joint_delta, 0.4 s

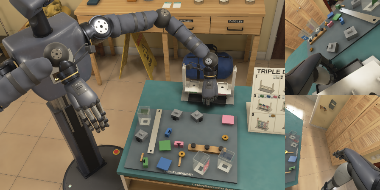R joints 112 30 -79 112 -101 98 -100, 484 -58 445, 0 0 -100, 100 0 0, 96, tips 15 -12 123, 21 106 124, 4 106 125, -13 107 122, -28 104 102. L joints 38 77 -66 72 120 -48 -78, 442 536 29, -6 14 -99, -62 77 15, 1, tips 15 -38 125, 24 -54 126, 6 -54 126, -10 -42 56, -22 -41 52. Torso joints 834. Base. Camera 1115 -275 1123, -60 39 -70, 63 77 -12

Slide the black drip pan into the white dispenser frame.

L557479478503377435606518t500512500i500487500m500488500r500502502l501501501 B500500500
